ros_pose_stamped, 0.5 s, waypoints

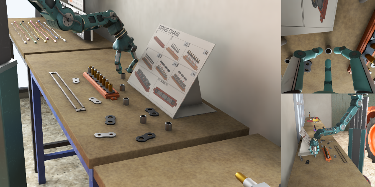R 534 -303 46, 0 0 -100, -25 97 0, 37, tips 0 -27 152, 23 13 153, -23 13 152. Base. Camera -1065 -699 551, 92 18 -35, 20 -98 4
pose: {position: {x: 0.5344, y: -0.3026, z: 0.0462}, orientation: {x: 0.126, y: -0.992, z: -0.002, w: 0.001}}
gripper: {position: 0.0366}
thumb: {thumb_x: 0.0000, thumb_y: -0.0266, thumb_z: 0.1523}
index: {index_x: 0.0231, index_y: 0.0133, index_z: 0.1528}
middle: {middle_x: -0.0229, middle_y: 0.0132, middle_z: 0.1523}
base: {forward: 0.0000, left: 0.0000, turn_left: 0.000}

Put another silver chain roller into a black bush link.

pose: {position: {x: 0.5332, y: -0.3022, z: 0.0258}, orientation: {x: 0.129, y: -0.992, z: 0.001, w: 0.000}}
gripper: {position: 0.0173}
thumb: {thumb_x: 0.0000, thumb_y: -0.0162, thumb_z: 0.1523}
index: {index_x: 0.0145, index_y: 0.0082, index_z: 0.1523}
middle: {middle_x: -0.0152, middle_y: 0.0091, middle_z: 0.1523}
